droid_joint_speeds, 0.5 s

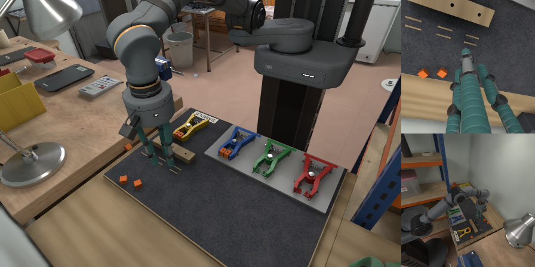R joints 54 -58 53 61 -22 79 103, 627 -94 87, -1 0 -100, -85 52 1, 32. Torso joints 761. Base. Camera 902 260 529, -59 -48 -65, -59 81 -7

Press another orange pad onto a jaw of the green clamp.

[-0.59, 0.87, 0.38, -0.69, -0.15, 0.39, 0.43, 0.75, 0.000, 0.000, 0.000, 0.000]
